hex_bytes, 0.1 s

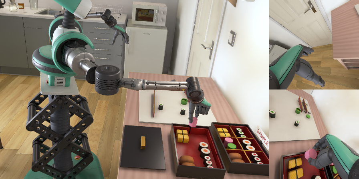R 309 587 974, -1 100 1, 65 0 76, 19, tips 15 23 125, 15 68 126, 7 45 62, -11 43 56, -22 42 51. L -70 478 1763, 0 100 0, -88 0 -48, 96, tips 15 12 123, 21 -106 124, 4 -106 125, -13 -107 122, -28 -104 102. Base. Camera 689, 3 43 90, 100 -7 0

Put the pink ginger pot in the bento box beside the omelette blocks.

7BF6E97E47FF8067D3F5E800800800800800800800800800800800800800800800800800800800800800000800800800800800800800800800800800800800800800800800800
